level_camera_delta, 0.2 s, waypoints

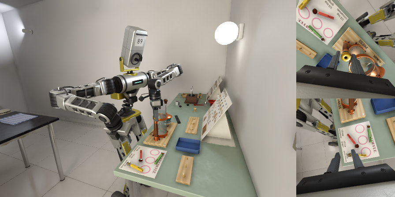R -127 371 632, 20 86 47, 93 0 -38, 35. L 30 344 830, 1 100 0, -12 0 99, 35. Base. Camera 1314, -1 26 97, 100 5 0

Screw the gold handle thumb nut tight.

R500500500 L500500500500456500500 B500500500
